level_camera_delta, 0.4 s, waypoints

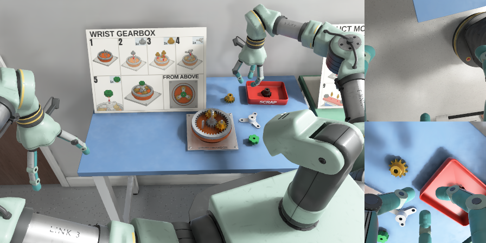R 234 709 874, 0 100 0, 100 0 8, 34, tips 0 -25 146, 22 12 147, -22 12 147. L -343 626 460, 0 100 0, 95 0 31, 142, tips 0 82 147, 71 -41 147, -71 -41 147. Camera 803, -1 73 68, 100 1 0

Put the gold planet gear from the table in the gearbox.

R440520491501540501500t500500500i500500500m500500500 L500500500
